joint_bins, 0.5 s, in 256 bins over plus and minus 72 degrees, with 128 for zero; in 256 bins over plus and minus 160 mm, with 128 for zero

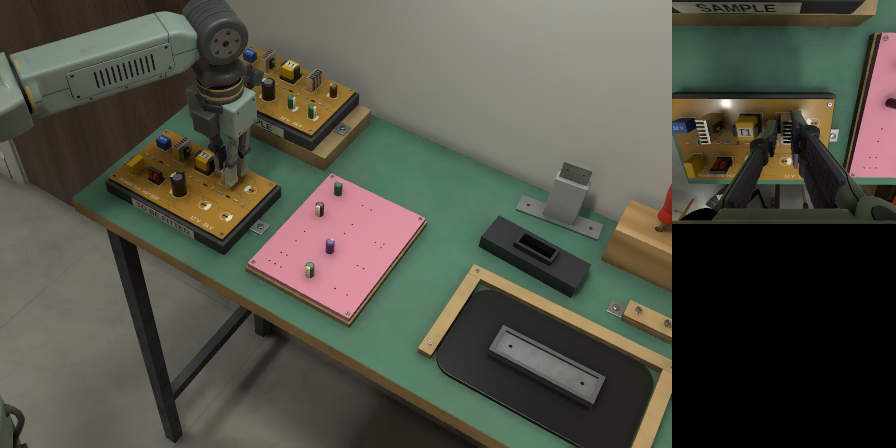R joints -68 107 90 84 73 91 -28, 742 243 917, 1 0 -100, 22 -98 0, 15. Torso joints 618. Camera 250 -435 1728, 49 45 -75, 71 -71 4

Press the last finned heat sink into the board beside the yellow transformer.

128 129 127 128 128 128 128 64 129
